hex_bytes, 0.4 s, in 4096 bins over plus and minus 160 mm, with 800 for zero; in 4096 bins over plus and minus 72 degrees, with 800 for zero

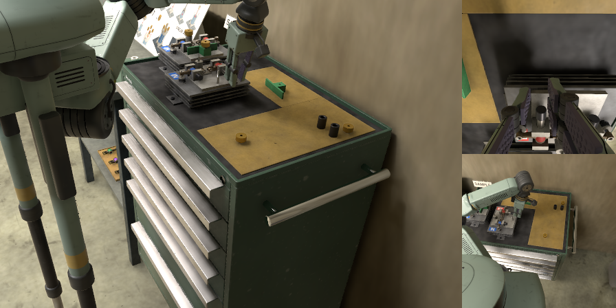R 38 467 1053, -14 96 24, -85 0 -52, 22. Base. Camera 545, 3 56 83, 100 -5 0

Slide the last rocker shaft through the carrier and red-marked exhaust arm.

79B76082C800800800D06800800800
